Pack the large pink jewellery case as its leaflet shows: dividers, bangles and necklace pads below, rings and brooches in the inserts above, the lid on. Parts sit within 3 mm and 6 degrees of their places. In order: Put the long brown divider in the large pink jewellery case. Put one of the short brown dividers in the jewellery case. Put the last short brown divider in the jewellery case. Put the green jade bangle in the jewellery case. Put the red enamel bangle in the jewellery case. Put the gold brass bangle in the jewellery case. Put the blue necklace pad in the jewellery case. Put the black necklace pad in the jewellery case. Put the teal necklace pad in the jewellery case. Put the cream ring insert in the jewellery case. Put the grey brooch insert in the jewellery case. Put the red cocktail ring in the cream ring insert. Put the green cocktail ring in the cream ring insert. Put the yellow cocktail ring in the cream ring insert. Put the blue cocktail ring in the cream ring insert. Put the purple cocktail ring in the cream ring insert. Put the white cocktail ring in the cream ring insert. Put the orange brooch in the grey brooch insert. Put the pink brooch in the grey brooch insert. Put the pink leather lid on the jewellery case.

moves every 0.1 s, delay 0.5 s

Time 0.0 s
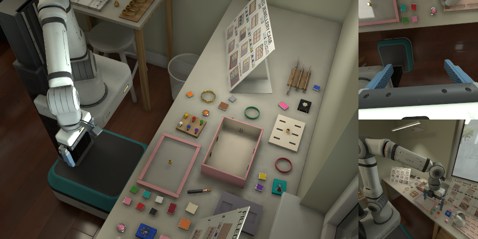C553 R423744404500600499460499408110e406658492

hold
R500498500
R500493500e500493500
R500486500e500485500
R500480500e500480500
R500475500e500479501
R500473500e500479501
R500476500e500479501
R500480500e500479500
R500480500e500479500
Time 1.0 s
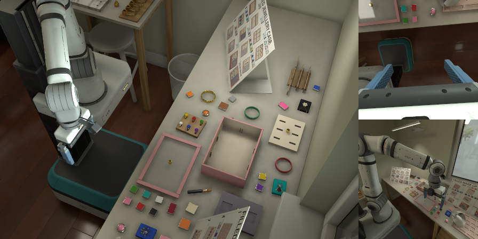C553 R423739404500600499460500408110e406652492

R500480500e500479500
R500480500e500479500
R500479500e500479500
R500479500e500479500
R500479500e500479500
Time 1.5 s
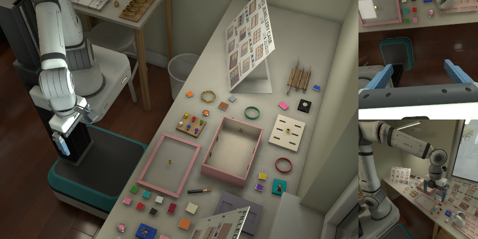C553 R423726404500600499460499408110e406641492

R500479500e500479500
R500481500e500479499
R500487500e500481498
Re500489498
R500499500
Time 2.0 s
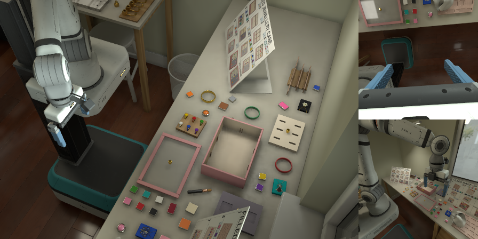C553 R423715404500600499460499408110e406630492

hold
hold
hold
R505499503500498500500
R512499509500496500500
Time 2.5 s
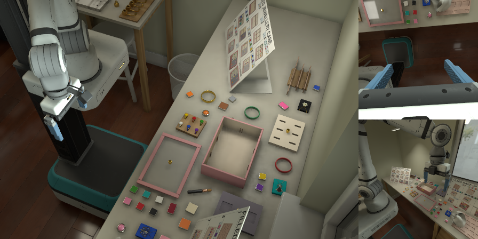C553 R423710404500600499460500408110e406622492

R522500517500493500500
R531500524500489500500
R536500527501488500500
R535499526501488500500
R526499519500491500500
